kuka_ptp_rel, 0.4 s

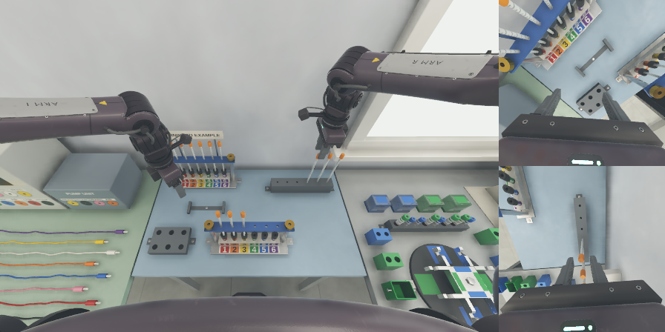R joints 112 31 -128 79 -68 23 47, 573 -235 1095, 0 0 -100, 100 0 0, 31. L joints 110 45 -127 103 -64 8 -83, 476 239 1042, 0 0 -100, -75 -66 0, 80. Torso joints 880. Base. Head 0 52. Camera 132 1 1584, 61 0 -79, 0 -100 0

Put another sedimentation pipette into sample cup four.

R: PTP_REL {A1 -2.12, A2 -0.05, A3 0.51, A4 -0.45, A5 0.77, A6 -1.42, A7 0.06}
R: GRIP(9.5)
L: PTP_REL {A1 0.05, A2 0.10, A3 -0.01, A4 0.14, A5 -0.01, A6 -0.05, A7 0.02}
